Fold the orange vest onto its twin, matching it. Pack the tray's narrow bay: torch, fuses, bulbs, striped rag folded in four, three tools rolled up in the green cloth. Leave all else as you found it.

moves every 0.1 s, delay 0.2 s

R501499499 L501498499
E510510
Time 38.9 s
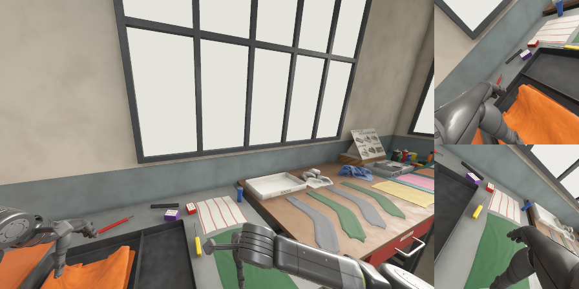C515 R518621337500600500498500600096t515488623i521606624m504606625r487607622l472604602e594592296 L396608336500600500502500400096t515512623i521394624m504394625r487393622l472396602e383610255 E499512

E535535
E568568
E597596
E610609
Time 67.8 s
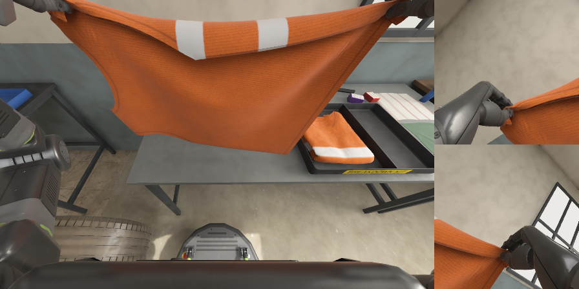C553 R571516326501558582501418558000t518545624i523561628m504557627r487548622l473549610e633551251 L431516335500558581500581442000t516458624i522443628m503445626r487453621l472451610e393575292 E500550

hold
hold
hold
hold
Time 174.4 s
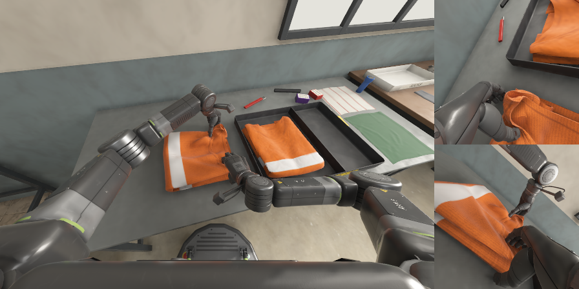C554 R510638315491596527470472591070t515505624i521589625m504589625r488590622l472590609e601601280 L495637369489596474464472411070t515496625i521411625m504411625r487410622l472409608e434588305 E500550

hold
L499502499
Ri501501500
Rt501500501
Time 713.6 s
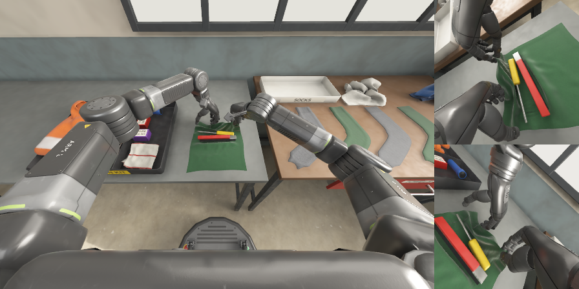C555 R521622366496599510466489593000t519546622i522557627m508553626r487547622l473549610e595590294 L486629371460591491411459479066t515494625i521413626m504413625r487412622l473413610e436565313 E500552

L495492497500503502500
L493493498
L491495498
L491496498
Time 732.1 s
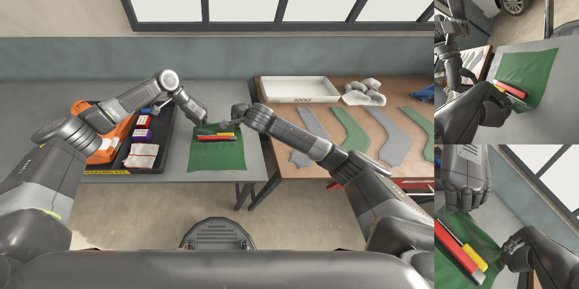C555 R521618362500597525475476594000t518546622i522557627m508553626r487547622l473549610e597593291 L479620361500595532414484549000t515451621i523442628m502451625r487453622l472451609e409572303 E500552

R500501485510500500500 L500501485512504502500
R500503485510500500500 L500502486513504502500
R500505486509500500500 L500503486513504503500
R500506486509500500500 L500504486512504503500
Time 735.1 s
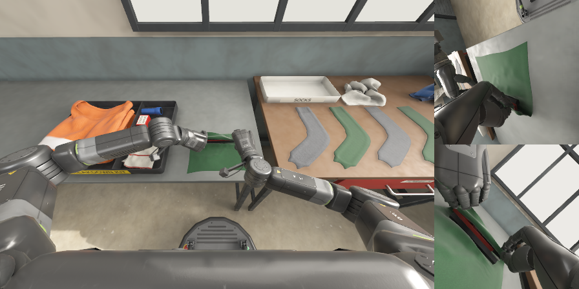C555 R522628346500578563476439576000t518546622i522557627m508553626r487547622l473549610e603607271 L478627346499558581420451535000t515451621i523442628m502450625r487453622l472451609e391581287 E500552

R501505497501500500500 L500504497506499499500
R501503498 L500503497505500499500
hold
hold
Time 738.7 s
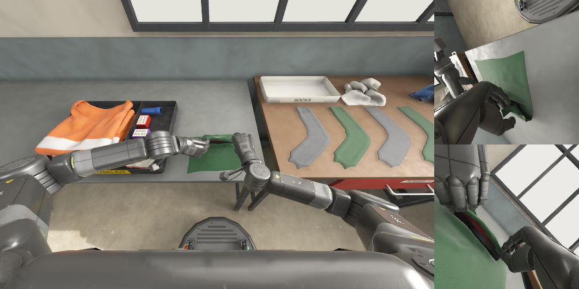C555 R522631345500577564476438574000t518546622i522557627m508553626r487547622l473549610e603608269 L478627341500552585419450530026t515474625i521432625m504433625r487433622l472430609e388583283 E500552

L497488491492495494500
L497488493492494492500
L498489495491493491500
L498490496492493491500
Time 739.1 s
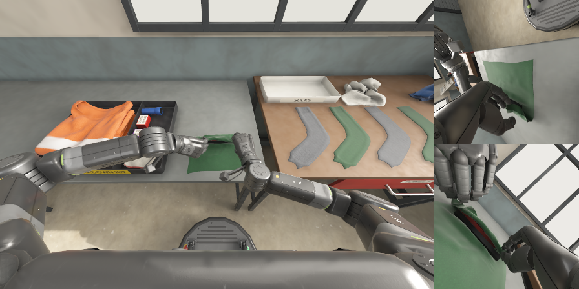C555 R522631345500577564476438574000t518546622i522557627m508553626r487547622l473549610e603608269 L477623337498559580415457530026t515474625i521432625m504433625r487433622l472430609e386581282 E500552

L498492497493494492500
L498493498494495493500
L499494499495496495500
L499496500497497496500
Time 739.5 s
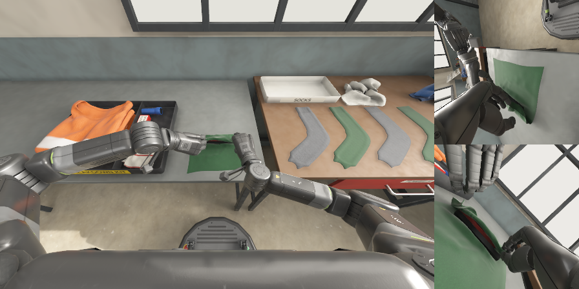C555 R522631345500577564476438574000t518546622i522557627m508553626r487547622l473549610e603608269 L476619335499569573407472525026t515474625i521432625m504433625r487433622l472430609e384579280 E500552

hold
L500499500
hold
hold
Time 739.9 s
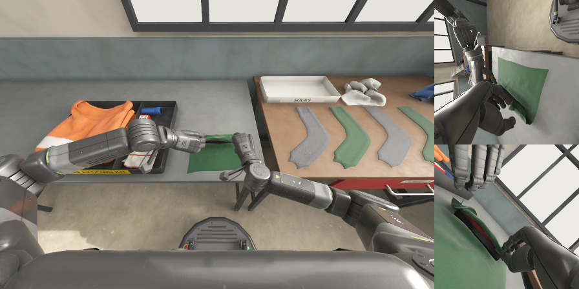C555 R522631345500577564476438574000t518546622i522557627m508553626r487547622l473549610e603608269 L476619335500571571406476524026t515474625i521432625m504433625r487433622l472430609e383578280 E500552

hold
hold
L501499499
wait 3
L502500500t500503500i500497500m500497500r500497500l500497500
L504500500500499499500
L506501500500497497500i500498500
L507502500500496496500
L509503500500496496500
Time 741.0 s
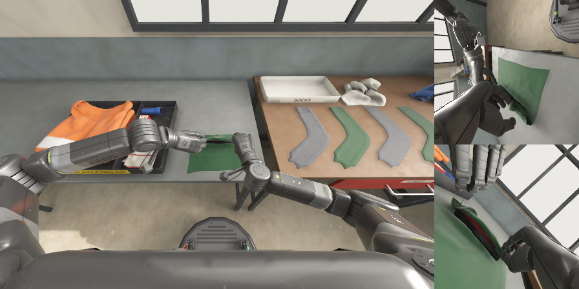C555 R522631345500577564476438574000t518546622i522557627m508553626r487547622l473549610e603608269 L477619336499571571405477523031t515476625i521430625m504430625r487430622l472428609e384580280 E500552

L511503500500496495500
L512504501500495495500
L511505502500495495500
L508507503500496496500
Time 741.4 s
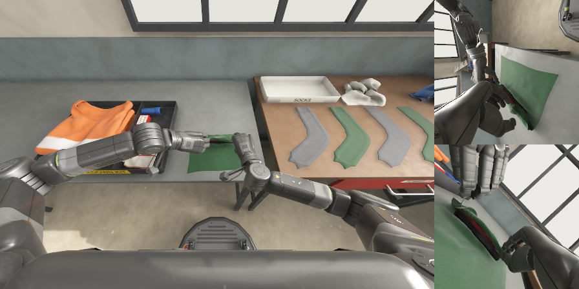C555 R522631345500577564476438574000t518546622i522557627m508553626r487547622l473549610e603608269 L480620336500571571403483517032t515476625i521430625m504430626r487430622l472427609e386584280 E500552

L506509504500497497500
L504510505500498497500
L503509506500498498500
L501509508
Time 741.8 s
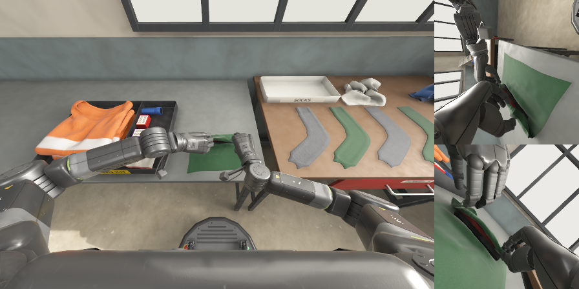C555 R522631345500577564476438574000t518546622i522557627m508553626r487547622l473549610e603608269 L483623337500571570402487512032t515476625i521430625m504430626r487430622l472427609e388587280 E500552

L501508508500499499500
L501507507
L501505506
L500504505
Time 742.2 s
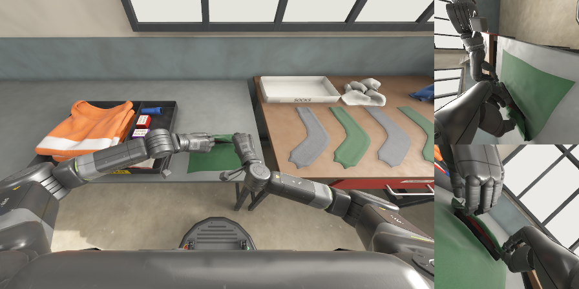C555 R522631345500577564476438574000t518546622i522557627m508553626r487547622l473549610e603608269 L484627340500571570401489510032t515476625i521430625m504430626r487430622l472427609e390589280 E500552

L500502503
hold
L500500500
hold
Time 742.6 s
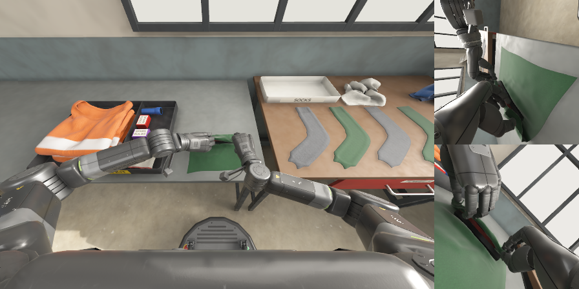C555 R522631345500577564476438574000t518546622i522557627m508553626r487547622l473549610e603608269 L484629342500571570401490510032t515476625i521430625m504430626r487430622l472427609e390590281 E500552

hold
L500498500t500494500i500505500m500505500r500505500l500505500
hold
L500497500t500494500i500505500m500506500r500505500l500505500
L500497500t500495500i500505500m500506500r500505500l500505500
Lt500495500i500505500m500506500r500505500l500505500
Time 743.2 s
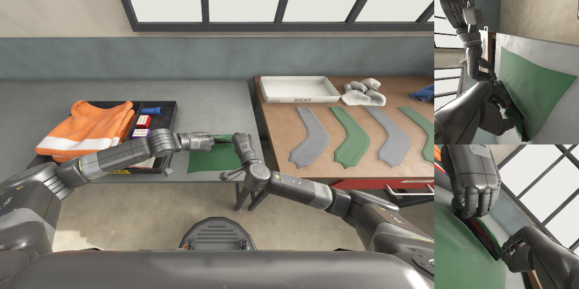C555 R522631345500577564476438574000t518546622i522557627m508553626r487547622l473549610e603608269 L484629342500571570401490510024t515472625i521433625m504433626r487433622l472431609e391590281 E500552

Lt500495500i500506500m500506500r500505500l500505500
Lt500495500i500506500m500506500r500505500l500505500
Lt500495500i500506500m500506500r500505500l500505500
Lt500495500i500506500m500506500r500505500l501505500
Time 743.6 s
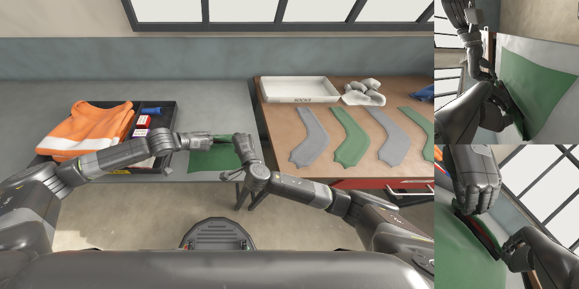C555 R522631345500577564476438574000t518546622i522557627m508553626r487547622l473549610e603608269 L484628342500571570401490510011t515466625i521439626m504441626r487439622l472437609e390590281 E500552

Lt500495500i500506500m500506500r500505500l501505500
Lt500494499i500506499m500506499r500506500l500505500
Lt500492499i500507498m500506499r500506500l500505500
Lt500494499i500504499m500502499r500506500l500506500
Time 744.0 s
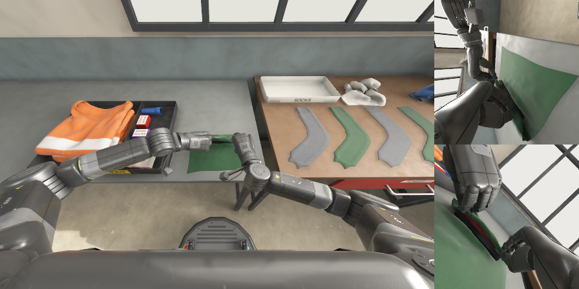C555 R522631345500577564476438574000t518546622i522557627m508553626r487547622l473549610e603608269 L484628342500571570401490510000t515462625i521446626m504449626r487447622l473444609e390590281 E500552

Lt502479492i498512496m501506497
Lt505462480i497522490m501511493
Lt507452469i497529485m501515491
hold
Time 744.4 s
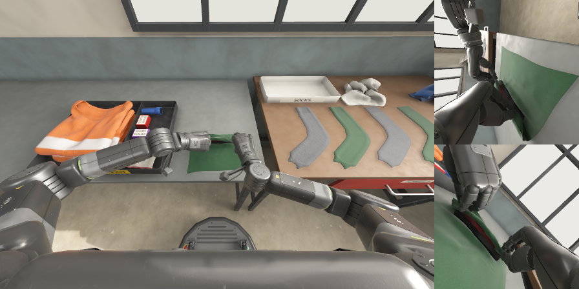C555 R522631345500577564476438574000t518546622i522557627m508553626r487547622l473549610e603608269 L484628342500571570401490510000t514461626i521448626m504450626r487453622l472451609e390590281 E500552

Lm502509495
Lt508457471
hold
Lt508457472
